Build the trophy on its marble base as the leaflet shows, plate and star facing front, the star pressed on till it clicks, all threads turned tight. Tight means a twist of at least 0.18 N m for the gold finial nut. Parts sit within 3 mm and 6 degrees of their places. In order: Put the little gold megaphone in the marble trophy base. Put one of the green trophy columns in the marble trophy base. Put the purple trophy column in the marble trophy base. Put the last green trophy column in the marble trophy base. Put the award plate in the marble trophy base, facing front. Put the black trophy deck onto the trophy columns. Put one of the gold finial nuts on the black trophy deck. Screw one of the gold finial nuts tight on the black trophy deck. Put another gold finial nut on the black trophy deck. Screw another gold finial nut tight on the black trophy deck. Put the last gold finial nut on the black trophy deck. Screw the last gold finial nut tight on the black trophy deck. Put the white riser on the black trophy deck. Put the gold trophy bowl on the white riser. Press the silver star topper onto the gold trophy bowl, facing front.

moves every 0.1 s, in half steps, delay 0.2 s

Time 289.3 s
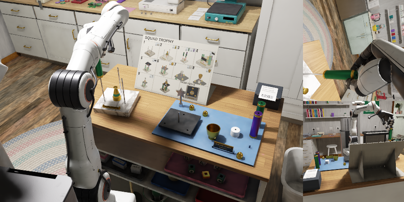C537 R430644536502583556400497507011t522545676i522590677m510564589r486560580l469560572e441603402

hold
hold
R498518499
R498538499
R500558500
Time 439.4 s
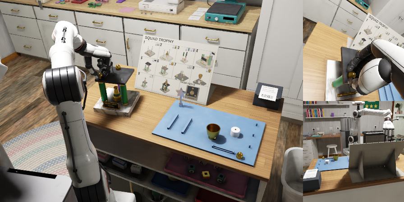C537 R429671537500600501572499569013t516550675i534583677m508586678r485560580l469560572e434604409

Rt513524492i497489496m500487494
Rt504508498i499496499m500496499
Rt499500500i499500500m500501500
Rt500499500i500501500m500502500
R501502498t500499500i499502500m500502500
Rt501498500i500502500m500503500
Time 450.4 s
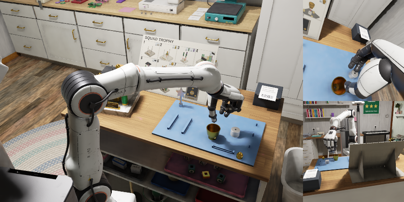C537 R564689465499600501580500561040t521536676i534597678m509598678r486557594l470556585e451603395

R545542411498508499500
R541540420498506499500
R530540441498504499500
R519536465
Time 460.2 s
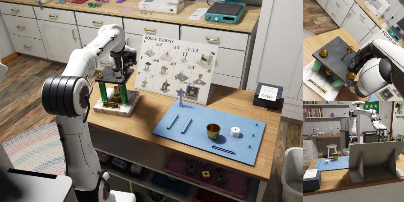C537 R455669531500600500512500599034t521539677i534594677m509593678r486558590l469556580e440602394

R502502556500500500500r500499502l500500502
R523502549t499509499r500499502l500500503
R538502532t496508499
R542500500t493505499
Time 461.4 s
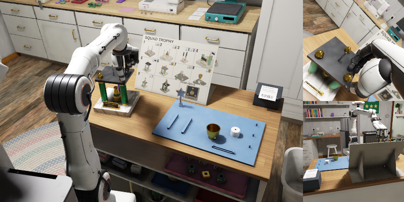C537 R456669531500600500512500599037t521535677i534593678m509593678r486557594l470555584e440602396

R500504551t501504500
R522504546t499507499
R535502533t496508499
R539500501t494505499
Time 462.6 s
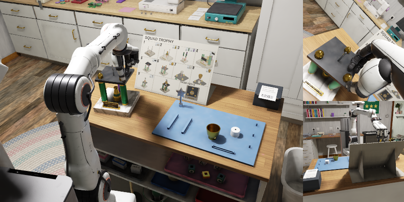C537 R456669531500600500513500599037t520535677i534593678m509593678r486557594l470555584e440602396

R501504549t502504499
R522502546t500508499
R535502533t496510498
R539502501t493507499
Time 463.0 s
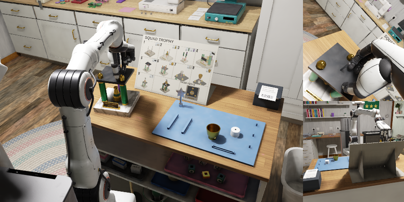C537 R455669541500600499513501599037t528535677i534593678m509593678r486557594l470555584e441603405

R532502471t496503500
R516498452t498499500
R498502448
R479504456t501492501
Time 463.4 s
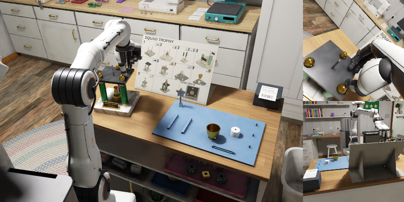C537 R462669537500600500512500599026t520546675i534593678m509593678r486557594l470555584e442603402

R464506474t504491502
R459506498t506493502
R464504520t507498501
R483502541t504501500
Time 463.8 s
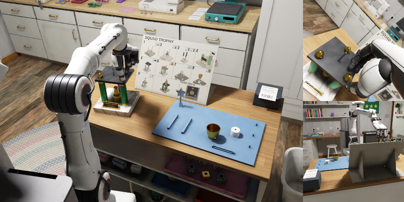C537 R456669531500600500512500599037t520536677i534593678m509593678r486557594l470555584e440602396

R500502551t502504500
R522502546t499506499
R535502533t496508499
R539502501t493506499
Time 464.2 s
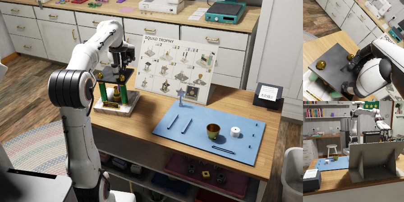C537 R455669541500600499513501599037t529536678i534593678m509593678r486557594l470555584e441603405

R531502473t495503499
R516500452t498500500
R498502448t498495501
R479502456t500491502
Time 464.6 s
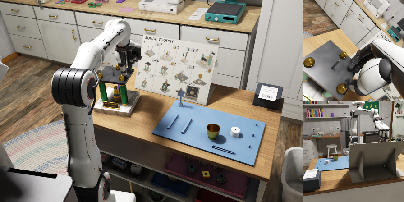C537 R462669537500600500512500599025t520547675i534593678m509593678r486557594l470555584e442603402

R464504474t503490502
R459506498t506492501
R464506520t507497501
R481504540t505501500
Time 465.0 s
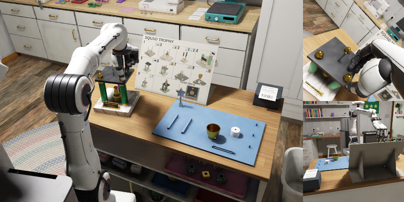C537 R456669532500600500513500599037t519535677i534593678m509593678r486557594l470555584e440602396

R501502549t502504500
R522502546t499507499
R535502533t496509499
R539504501t493506499
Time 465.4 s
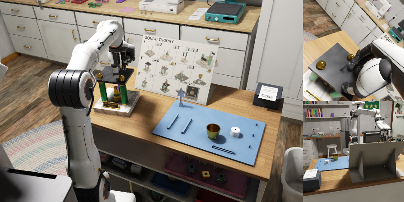C537 R455669541500600499513501599037t528536678i534593678m509593678r486557594l470555584e441603405

R532502471t496503499
R516500452t498500500
R497502445
R478502449t501492502
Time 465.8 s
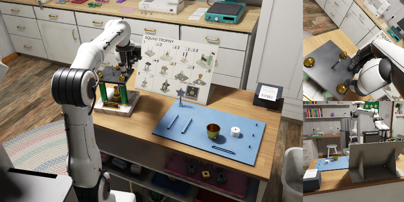C537 R462669537500600500512500599026t520546675i534593678m509593678r486557594l470555584e442603402

R465504457t504491502
R472504475t505494501
Rt502499500
R498502499t500501500
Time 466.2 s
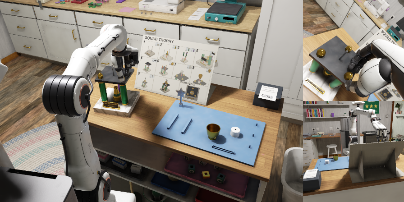C537 R457669528500600501513499599034t521538677i534593678m509593678r486557594l470555584e440602393

Rt500502500
R499502502
R500502509
R498504519
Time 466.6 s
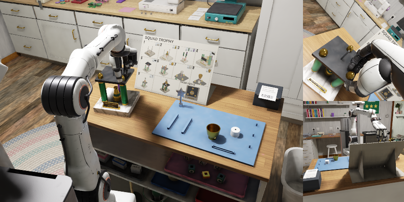C537 R457669528500600500513500599033t522539677i534593678m509593678r486557594l470555584e440602393

R486504524
R476504526
R484502539t500504499
R500502551t500507498
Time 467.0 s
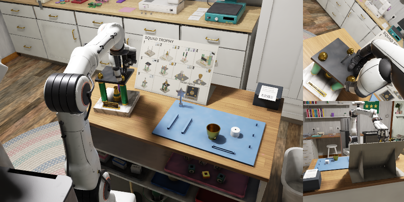C537 R454670533500600499513501599038t521534678i534593678m509593678r486557594l470555584e440602398

R521502548t498509498
R538502532t496508498
R539500501
R529500472t500499500
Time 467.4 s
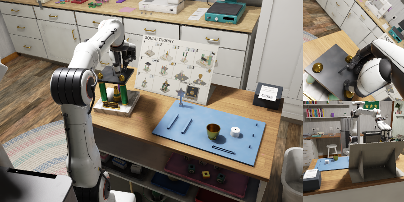C537 R457670542500600499513501599031t521542676i534593678m509593678r486557594l470555584e442603407

R514500453
R499502446t500496501
R479502456t502491503
R462504473t504489503
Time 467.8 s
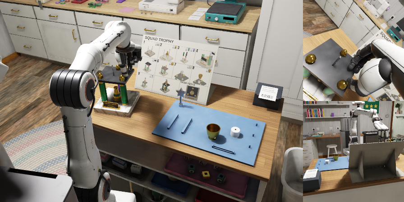C537 R462669535500600501512499599024t518548674i534593678m509593678r486557594l470555584e441602399

R457506497t507492502
R464506520t508497501
R483504541t504501500
R500504551t502503500
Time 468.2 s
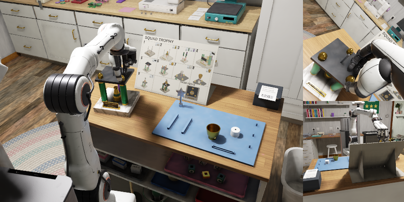C537 R454669533500600500513500599038t523534678i534593678m509593678r486557594l470555584e440602397

R520504545t499505499
R534502530t497506499
R539500501t495503499
R531502473
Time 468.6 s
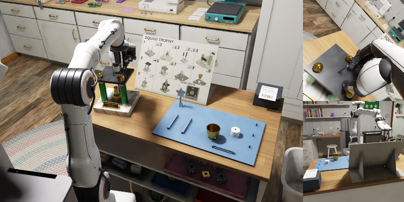C537 R457670542500600499513501599034t525538677i534593678m509593678r486557594l470555584e442603407

R515500454t498500500
R497502445t498496501
R478502454t499490502
R463504471t503488503
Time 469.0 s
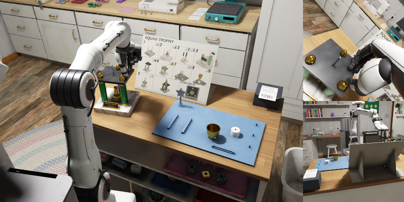C537 R462669535500600501512499599024t518549674i534593678m509593678r486557594l470555584e441602400

R457508497t506490502
R464508520t508495501
R481504540t505500500
R501502549t503503500
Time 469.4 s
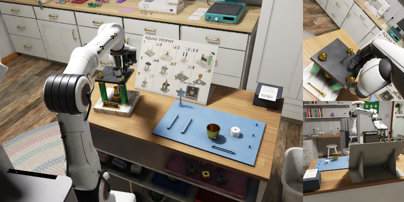C537 R454669533500600500513500599039t521533678i534593678m509593678r486557594l470555584e440602397

R522502546t500505500
R535504533t497507499
R539502501t494506499
R534502472t494505499
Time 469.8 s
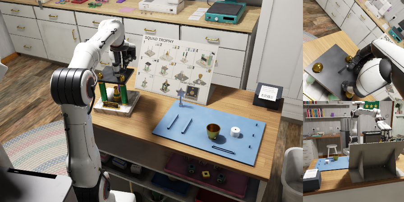C537 R457670542500600499513501599036t527536678i534593678m509593678r486557594l470555584e442603407

R514500451t497501500
R498502444
R478500445t499489502
R464504454t503487503
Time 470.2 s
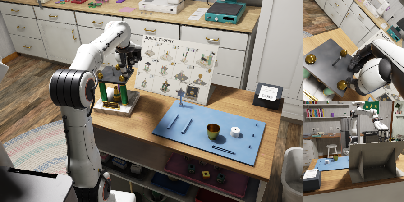C537 R462669535500600501513499599023t518549675i534593678m509593678r486557594l470555584e441602399

R470506475t505490502
Rt502498500
R498502499t501502500
Rt500503499
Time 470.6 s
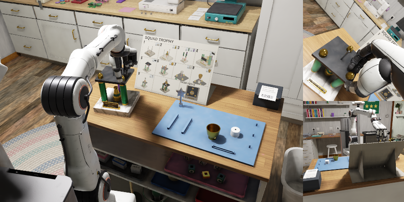C537 R456669529500600500513500599036t521536677i534593678m509593678r486557594l470555584e440602393

Rt500505500i500499501m500496500
R500506500t500506500i500497501m500494500
R501508498t500505500i500496500
R501508498t500505500i500494500m500494500
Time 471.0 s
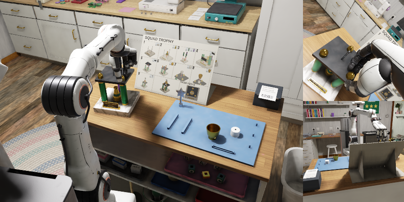C537 R456670528500600500513500599028t521542677i534593678m509590678r486557594l470555584e440602393

Rt500505500i500494500m500494500
Rt500505500i500495500m500499499
R498504499500502500500t500502500i500493500
R498504499500512500500t501512496i499493497m500492496r500500498l500500499
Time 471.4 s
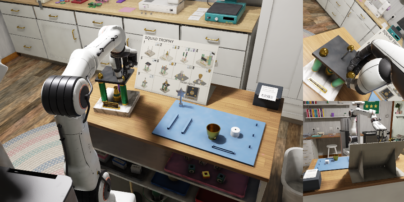C537 R457670528500600500513500599019t522547677i534587679m509586679r486557594l470555584e440602393

R498502499500522500500t502522492i498489496m499486495r500500496l501500496
R498504499500528500500t503528489i497487494m499484494r500500496
R498502499500532500500t504530489i497486495m499484494r500500496l501501496
R500500500500534500500t504533487i497484494m500483493r500500496l501501496
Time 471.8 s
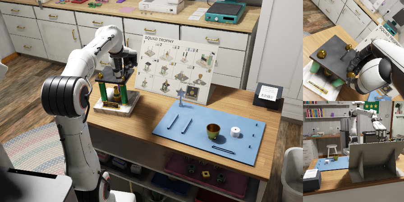C537 R456671528500600500527500596015t521549676i534584678m508584678r486557591l470556581e439602393

R500500500498538499500r500500496
R498502499498544499500r500501496l500501497
R497500501501550498500r500501496l500501497
R497500501500556500500
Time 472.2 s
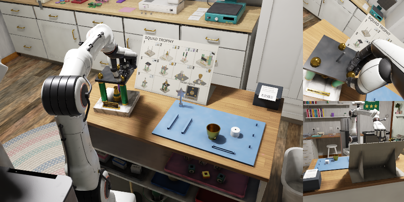C537 R456671528499600500554500584014t521549676i534584678m509584678r486557586l470557577e439602394

R499502502498562499500r499501496l500501497
R499502502498566499500
R499500502498568499500
R499500502497566501500r500502498l500501499
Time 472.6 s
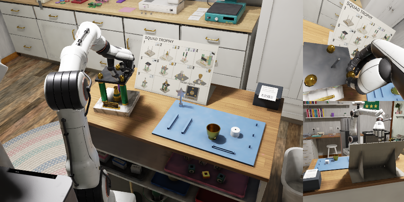C537 R456671529500600501586499551014t521549676i534584678m509584678r486558582l469558574e438603403

R499500502497564501500
R499500502497562501500
R502500501497562501500t505533487r499502499
R502500501497558501500
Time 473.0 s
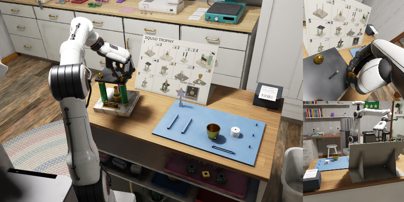C537 R456671529500600501600500504014t520549676i534584678m510585678r486560580l469559573e435607419

R502500501497552501500
R500500500499548502500
R501502498499540502500
R501502498499524502500t509533487m498481492
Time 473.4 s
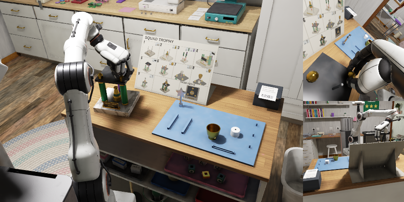C537 R456671529501600500593500464014t519549676i534583678m510585678r485561580l469559572e434614433

hold
hold
Rt507525491i497490496m499486494
Rt502509498i499496499m500495498
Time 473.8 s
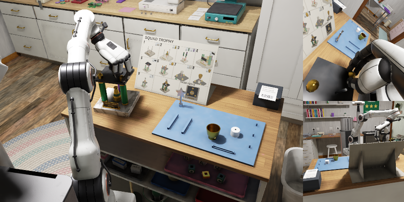C537 R456671529500600500589500454014t519549676i534583677m509585678r485561580l469559572e434616437

Rt500499500i500501500m500501500
Rt500499500i500501500m501501500
Rt500498500i500502500m500502500
Rt500498500i500502500m500502500
Rt501495500i500505500m500506500r500499502l500499502
Rt502491500i500510500m500509500r501496505l500500504
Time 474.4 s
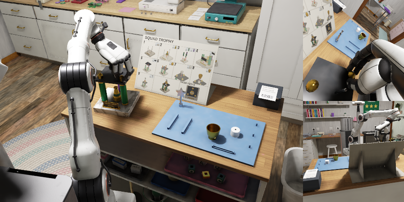C537 R456671529500600500589500454020t518546676i535586678m509587678r485561580l469559572e434616437

Rt503491500i499508500m500509499r500497509l501497507
Rt503494500i499504500m500507499r500499506l501499504
R501500498t501500500m500501499r500500504l501498506
R502494496m500498500r500500503l501498504
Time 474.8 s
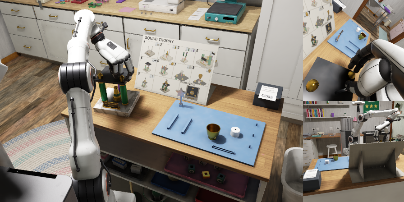C537 R456671529500600500589500454039t521537676i534595678m509598677r486558588l469557579e434616437

R502486496r500500503l501498504
R502484496t500501500m500498500r500500503l500500502
R499486497500498500500m500499500r500500503l500500502
R501492498500484500500r500500503
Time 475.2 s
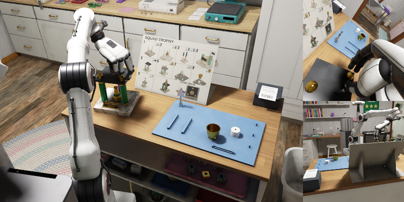C537 R456668529500600500589500454035t521538676i534594678m509595677r486557591l470555583e434616437

R499498497500468500500l501500501
R500500496500458500500
R499500497500452500500
R501500498503446499500
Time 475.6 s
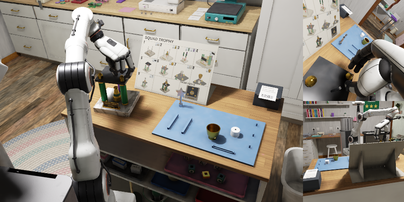C537 R456667529500600499596500473035t521538676i534594678m509595677r486557594l470556585e434612431

R500500496503440499500
R500500496502438501500
R499500497502436501500
R502500496503434499500
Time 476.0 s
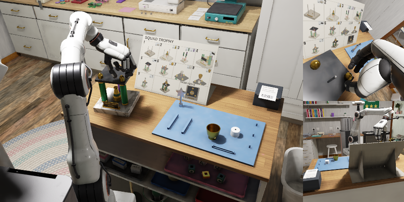C537 R456667529500600499599500517035t521538676i534594678m509595677r486557594l470556585e436606416

R502500496504434500500
R502500496504432502500
R501500498504434502500
R501500498504440502500
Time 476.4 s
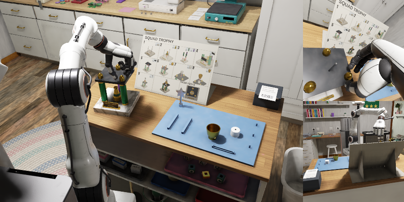C537 R456667528500600498578501563035t521538676i534594678m509595677r486557594l470556585e438602401

R502502496502446501500
R502502496502452501500
R501500498504458502500
R501502498504462502500
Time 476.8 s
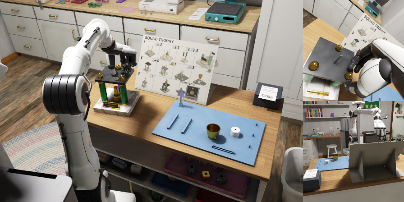C537 R456667528500600498545501590035t521538676i534594678m509595677r486557594l470556585e439602394

R503502499502466501500
R502500501502470501500
R502500501502474501500
R503502499502484501500
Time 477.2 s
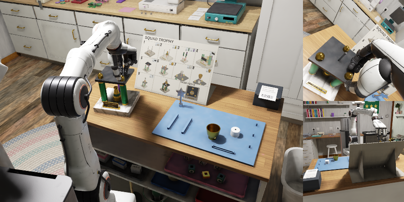C537 R456667528501600499519501598035t521538676i534594678m509595677r486557594l470556585e439602393

hold
hold
hold
R497516501t500504500i500496500m500496500
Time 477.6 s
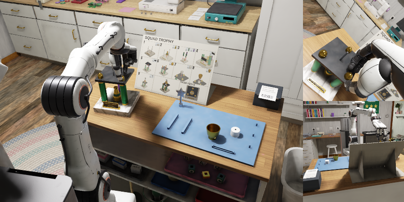C537 R457667528500600500512500599035t521538676i534594678m509595677r486557594l470556585e440602393

R497528501
R497524501t500504500i500496500m500496500
Rt500504500i500496500m500496500
Ri500496500m500496500
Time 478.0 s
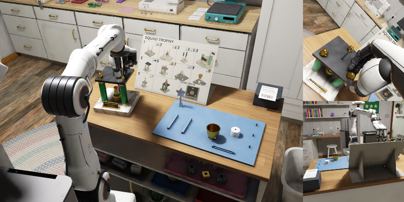C537 R456670528500600500512500599027t521542676i534591678m509591677r486557594l470556585e440602393

R501502498500502500500t500504500i500496500m500496500
R500502500500512500500t500504500i500496500m500496500
R500502500500524500500t500504500i500496500m500501500
R498502499500530500500t500500499i500499500m500499500
